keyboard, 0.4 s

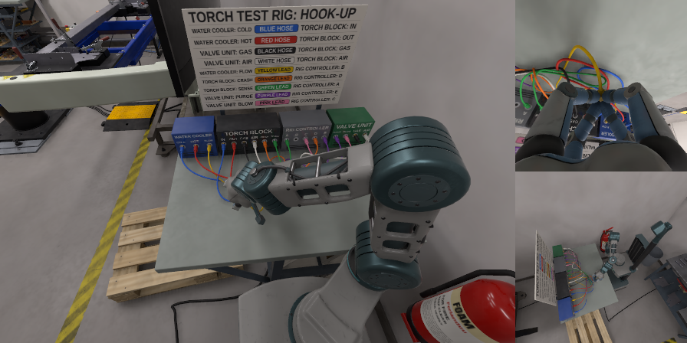R -54 582 426, -16 84 52, -93 -31 21, 5, tips 0 -16 153, 15 0 154, 0 8 151, -9 0 151. Base. Head -6 49. Camera 687, 0 75 66, 100 0 0

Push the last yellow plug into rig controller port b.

> d52 r16 w52 i8 e17 j8 x5
